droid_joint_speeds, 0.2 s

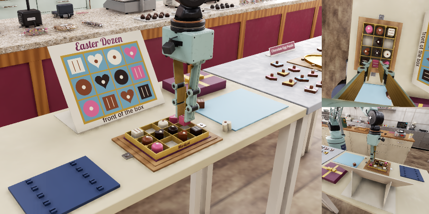R joints 26 47 77 0 56 -26, 854 -408 72, 0 0 -100, 0 -100 0, 25. Torso joints 41. Base. Camera 1464 247 503, -56 -71 -42, -78 62 0

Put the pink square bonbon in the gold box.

[0.00, 0.04, 0.04, 0.00, -0.09, 0.00, 0.86, 0.000, 0.000, 0.000, 0.00]
